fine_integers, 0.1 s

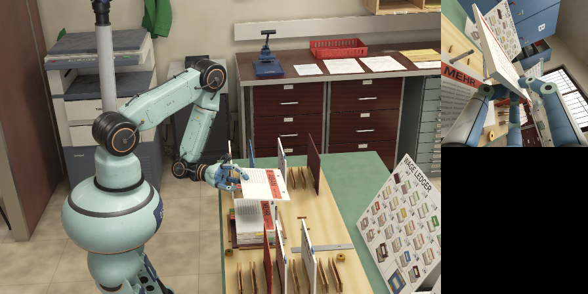R 400 0 183, 83 -56 4, -47 -64 60, 1, tips 0 -4 145, 12 8 145, -6 4 142. Base. Camera 309 -1528 1058, 1 90 -44, 100 -4 -5
39997,22,18292,17330,443,14656,65,0,-392,14486,1155,758,14528,-627,362,14240,0,0,0

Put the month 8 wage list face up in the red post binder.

37965,315,16327,17094,159,14700,1427,0,1448,13243,-1349,-895,12620,1294,-767,12761,-14,-19,-1
